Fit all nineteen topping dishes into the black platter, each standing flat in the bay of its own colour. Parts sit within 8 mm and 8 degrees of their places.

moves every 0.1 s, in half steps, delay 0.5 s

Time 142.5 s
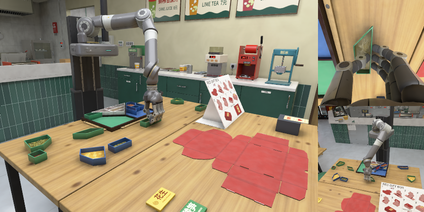C517 R493602530504600497579495439001t500487676i530510679m500511678r470510679e476458595

Ri500490496
Rt500517492m500493497
hold
Rr500490496
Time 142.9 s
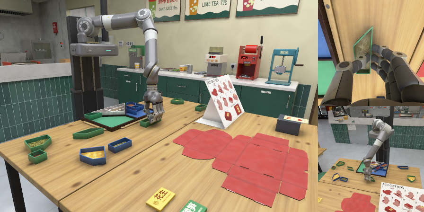C517 R493602531504600497579495439000t500488676i530509678m500510678r470510678e476458595

hold
R500492500
R500480500
R498462501
R497444500
R494446499500498500500
R484466502
R466484505
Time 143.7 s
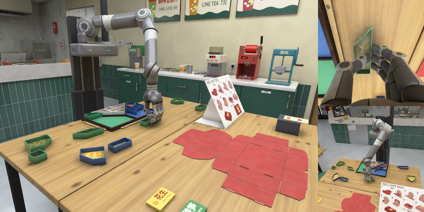C517 R493601530504600497579494439000t500488676i530509678m500509677r470509678e476456595

R446486505e492474496
R423490508
R400494510
R385498514e478462461
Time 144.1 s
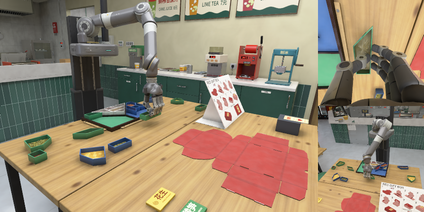C517 R491591531505600496580494440000t500488676i530509678m500509677r470509678e474447597

R381500512e480470460
R382500513501500502500e480480457
R384500515e483488458
R381502515e488500461
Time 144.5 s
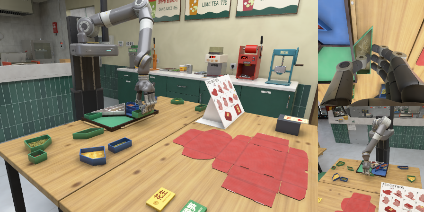C517 R475589532505600496580494440000t500488676i530509678m500509677r470509678e471440593

R381502512e491512462
R391504512
R403504511501498502500
R423506508
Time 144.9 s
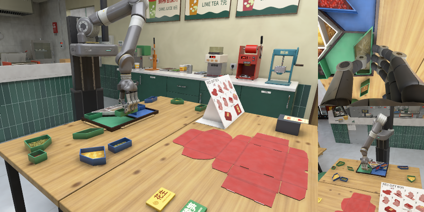C517 R449589535505600497580494440000t500488676i530509678m500509677r470509678e467435584

R445510507
R468508504
R487504502
hold
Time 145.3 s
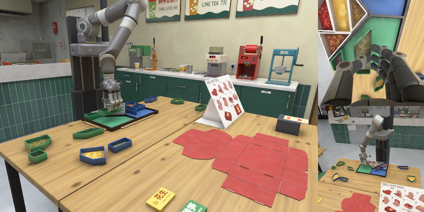C517 R426589538505600497580494440000t500488676i530509678m500509677r470509678e465439576

hold
hold
hold
R500500500
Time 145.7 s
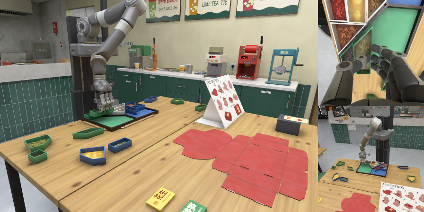C517 R418591539505600497580495441000t500488676i530509678m500509677r470509678e465443572

R501504502499500498500
R501510502
R498514501
R498518501
R500520500
R502522499
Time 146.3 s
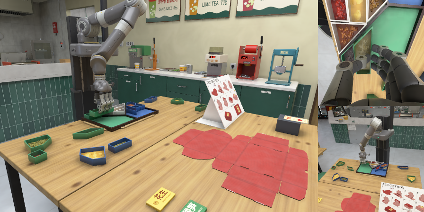C517 R418591539504600497580495441000t500488676i530509678m500509677r470509678e465443572

R498522501
R494516502
R490510503
R492508503
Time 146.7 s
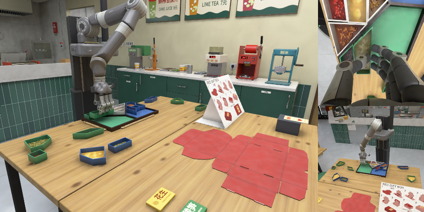C517 R418595539505600497580494441000t500488676i530509678m500509677r470509678e466448571

R497506502
R500504500
hold
hold
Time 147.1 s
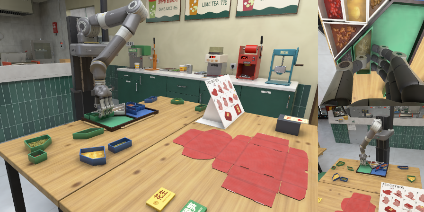C517 R417599539505600497580494441000t500488676i530509678m500509677r470509678e467452571

R500500500
hold
hold
hold
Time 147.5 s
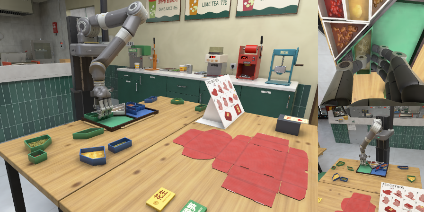C517 R416600540505600497580494441000t500488676i530509678m500509677r470509678e467453570

Rt500510496i500494498m500496499r500494498
Rt500502500i500499500m500499500r500499500
Rt500499500i500501500m500501500r500501500
Rt500498500i500503500m500503500r500503500
Rt500497499i500504499m500504499r500504499
Rt500494500i500507500m500506500r500506500
Rt500493500i500506500m500504500r500505500
Rt500493500m500503501
Ri500501500
Rt500496500
hold
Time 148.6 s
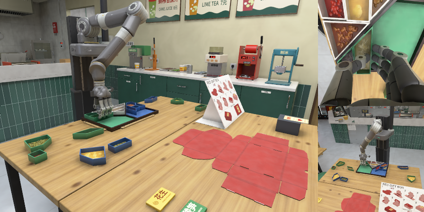C517 R416600540505600497580494441004t500485676i530512678m500513677r470513678e467453570

Rt500498501
Rt500499501
hold
Rt500500501
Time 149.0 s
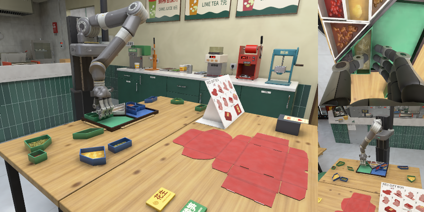C517 R416600540505600497580494441014t500479675i530517678m500517678r470517678e467453571

R500498500
R500494500t500500501
R500486500t500502500
R500472500
R499466496t500500499i500502500m500502500r500502500
R499470486500502500500
R502476469i500501500r500501500
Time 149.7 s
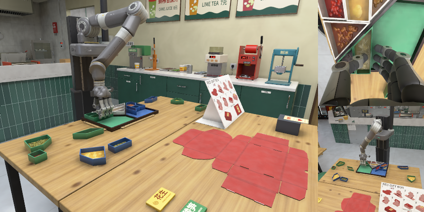C517 R416600540505600497580494441015t500478676i530517678m500517678r470517678e467453571

R502478443500502500500
R503482418500504500500
R504490392500506500500
R504498372500506500500
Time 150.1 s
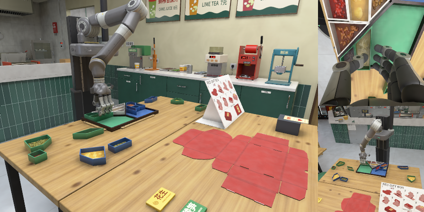C517 R416594539505600496580494441015t500480676i530518678m500517678r470518678e466446571

R503504368500506500500
R503508375
R505512391500504500500e480542457
R504516409498504501500e489548468
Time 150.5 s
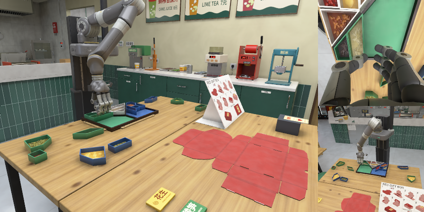C517 R417589525505600496579494439016t500479676i530518678m500518678r470518678e460442563

R503522435497504500500
R503522460
R500512483
hold
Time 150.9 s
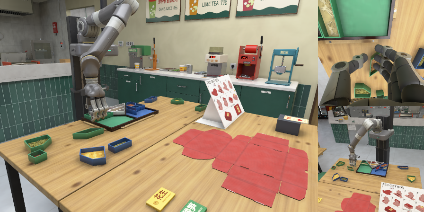C517 R418591497505600497576494436016t500479676i530518678m500519678r470518678e453449551

hold
hold
hold
R501508502
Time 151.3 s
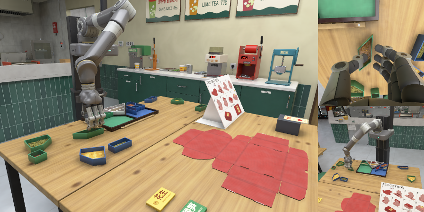C517 R418595484504600497575494434016t500479676i530518678m500519678r470518678e451456546

R502518503
R501526502
R502528499
R500522500
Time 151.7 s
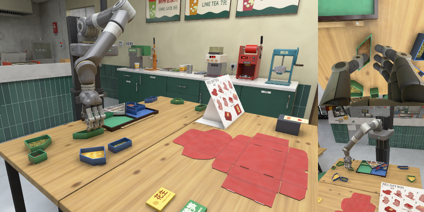C517 R418595484505600496575494434016t500479676i530518678m500519678r470518678e451456546

R500514500
R500506500
hold
hold
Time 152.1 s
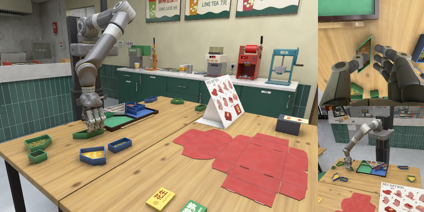C517 R419599484505600496575494434016t500479676i530518678m500519678r470518678e451459545

Rt500503501i500495500m500495500r500496500
Rt500504501i500494500r500495500
Rt500505500i500494500m500495500r500495500
Rt500506500i500494500m500494500r500495500
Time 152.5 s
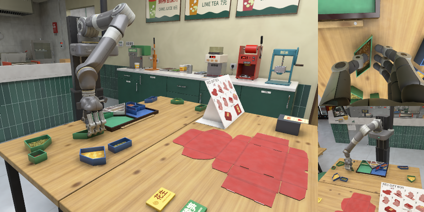C517 R419602484505600496575494434016t500479676i530518678m500519678r470518678e451461545

Rt500506500i500494500m500495500r500495500
Rt500505500i500495500m500494500r500495500
Rt500506500r500495500
Rt500506497i500496498m500497498r500497498
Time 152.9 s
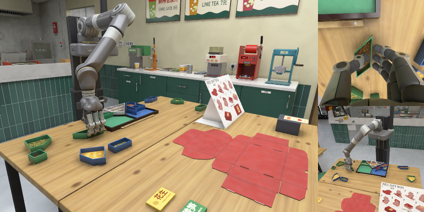C517 R419602484505600496575494434009t500482676i530513678m500514678r470514678e451461545

R500502500t500512494i500493497m500494497r500495497
Rt500517491i500490495m500491496r500492496
hold
R500498500t500517492i500490496m500491496r500491496
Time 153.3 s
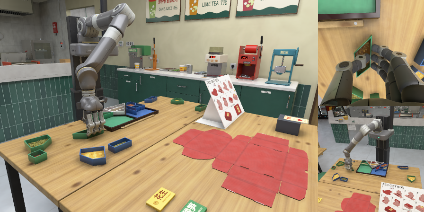C517 R419602484505600496575494434000t500486677i530509679m500509679r470510679e451461545

R500486500
R500470500
R500450500e505464514
R500440503e506456518
R503452510e510466520
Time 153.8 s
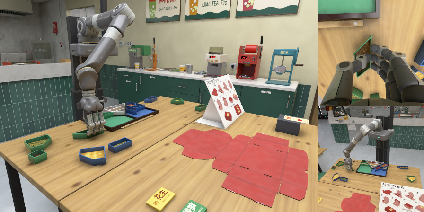C517 R419602484505600496575494434000t500488676i530508678m500509678r470510678e451461545

R507476522e513478520
R511488542500498500500
R520488563
R526490588501498502500
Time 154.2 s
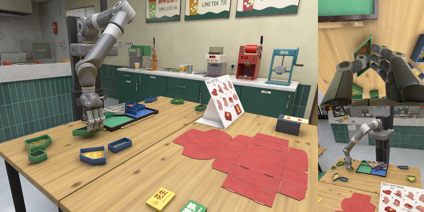C517 R419594484505600495575493434000t500488676i530508678m500509678r470509678e452453547

R532496609501496502500e534468565
R535500616500494500500e536474571
R535500616
R534502615501496502500
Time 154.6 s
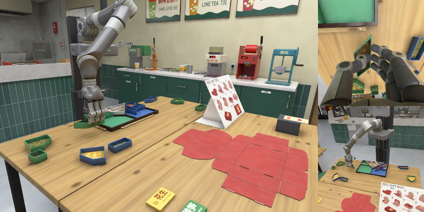C517 R421589491505600495575493435000t500488676i530508678m500509678r470509678e455447553

R533504613503496500500
R530504603503496500500
R525506586501496502500
R517510562
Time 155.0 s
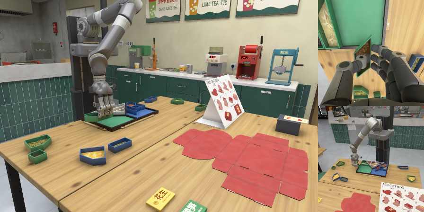C517 R428588515505600495577493437000t500488676i530508678m500509678r470509678e462440568

R511510542502498499500
R506506521
hold
hold
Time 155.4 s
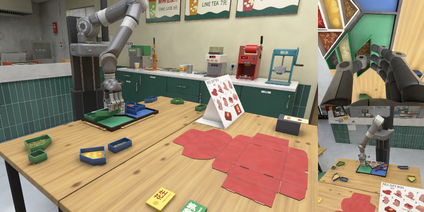C517 R435589538505600496579494439000t500488676i530508678m500509678r470509678e468438585

hold
hold
R500502500500502500500
R501506502502504499500
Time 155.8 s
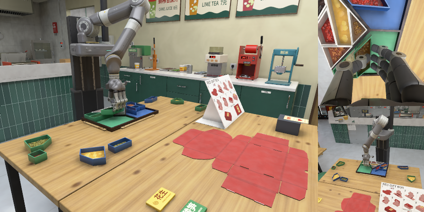C517 R437590546505600496580494440000t500488676i530508678m500509678r470509678e470439589

R501510502
R500514500
R500518500
R500520500
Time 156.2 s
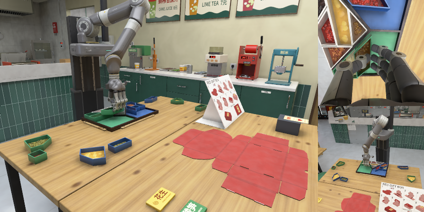C517 R437590546505600496579494440000t500488676i530508678m500509678r470509678e470439589

R498522501
R498520501
R497516502
R498510504
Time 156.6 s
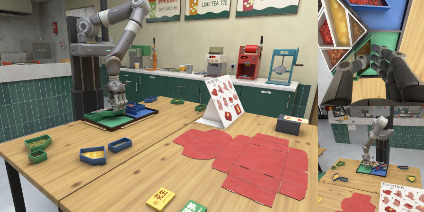C517 R437594546506600497579494439000t500488676i530508678m500509678r470509678e470442588

R498508504
R498508501
hold
hold
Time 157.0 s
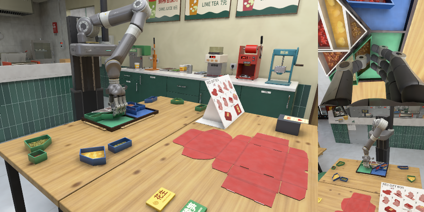C517 R437598546506600497579494439000t500488676i530508678m500509678r470509678e472447587

hold
Rt500508496i500495498m500495498r500496498
Rt500499500i500499500m500499500r500499500
Rt500499500i500502500m500502500r500501500
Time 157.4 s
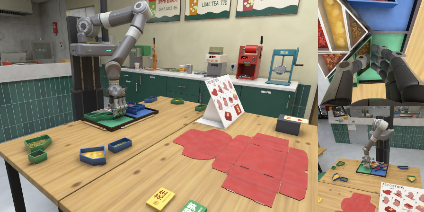C517 R436600547506600497579494439000t500488676i530508678m500509678r470509678e472449588

Rt500498500i500503500m500503500r500503500
Rt500497500i500504500m500504500r500504500
Rt500494500i500508500m500506500r500506500
Rt500495500i500506500
Rt500497500r500503500
Rm500502500
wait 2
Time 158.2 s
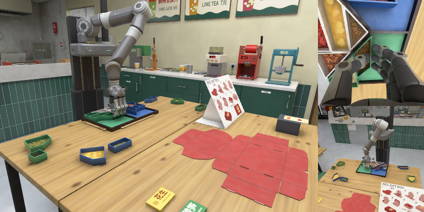C517 R436600547506600497579494439007t500483676i530513679m500513678r470514678e472449588

hold
R500494500
R500486500
R500476500
R499470498t500497500i500504500m500504500r500504500
R494470489t500488500i500513500m500512500r500512500
R488476477501498502500t500480500i500517500m500518500r500518500
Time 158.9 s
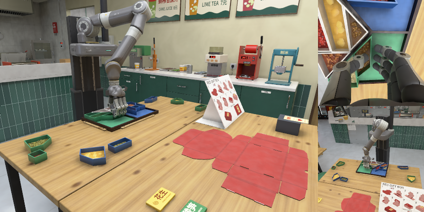C517 R436599547506600497579494439013t500480676i530517679m500517678r470517678e472448588

R479478456t500479500i500518500m500519500r500519500
R468480431i500514500m500514500r500514500
R456488405500498500500r500508500
R449496386501496502500
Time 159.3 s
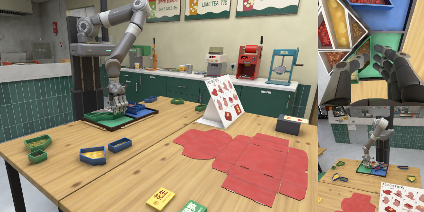C517 R436594546506600497579494439017t500479676i530519678m500519678r470519678e471442588

R444500379
R442498376498498501500
R443498378498496501500
R444498379
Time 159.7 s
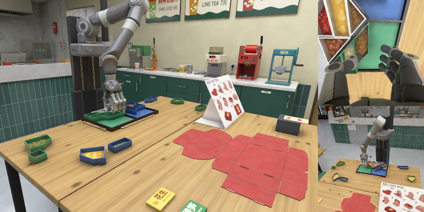C517 R431589535505600497579494440057t500458676i530538679m500539678r470539678e466440576

R443500378500498500500e454542429
R443500378498496501500e453546435
R444500379498496501500e446546435
R446498378498498501500
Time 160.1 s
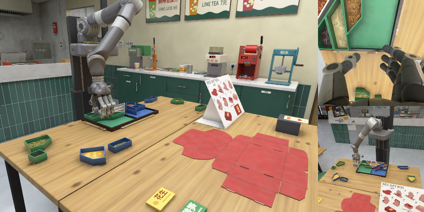C517 R419589508504600498581495442061t500457676i530541679m500541678r470541678e456445555

R443498378498498501500
R444500379497496500500
R446502385e421556445
R451504392497498500500e422564453
